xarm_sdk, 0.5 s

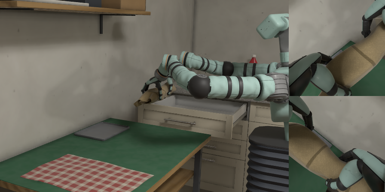R 639 72 1020, 0 18 -98, 100 0 0, 35, tips 12 15 104, 18 60 105, 4 64 104. L 639 196 1020, 0 -18 -98, -100 0 0, 56, tips 12 -3 105, 18 -71 105, 4 -72 105. Base. Camera -92 1731 1369, 44 -87 -20, -89 -46 3
right.set_servo_cartesian([638.8, 71.7, 1019.7, 179.8, -10.2, 89.9])
right.set_gripper_position(369)
right.move_thumb(12.4, 14.7, 104.0)
right.move_index(17.7, 60.2, 104.8)
right.move_middle(3.8, 64.3, 104.1)
left.set_servo_cartesian([639.5, 195.8, 1019.7, -179.9, -10.3, -90.0])
left.set_gripper_position(591)
left.move_thumb(12.3, -2.7, 104.5)
left.move_index(17.9, -71.1, 104.8)
left.move_middle(3.6, -71.6, 105.2)
base.move(0.0, 0.0, 0.0)

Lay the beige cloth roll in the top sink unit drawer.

right.set_servo_cartesian([639.2, 70.8, 1019.9, 179.9, -10.2, 89.9])
right.set_gripper_position(211)
right.move_thumb(14.2, 30.7, 101.2)
right.move_index(17.2, 47.2, 102.1)
right.move_middle(3.7, 64.2, 104.2)
left.set_servo_cartesian([640.1, 195.2, 1020.0, -179.9, -10.3, -90.0])
left.set_gripper_position(436)
left.move_thumb(14.0, -21.7, 103.6)
left.move_index(17.0, -56.6, 103.7)
left.move_middle(3.5, -71.8, 105.0)
base.move(3.6, -17.1, 0.0)
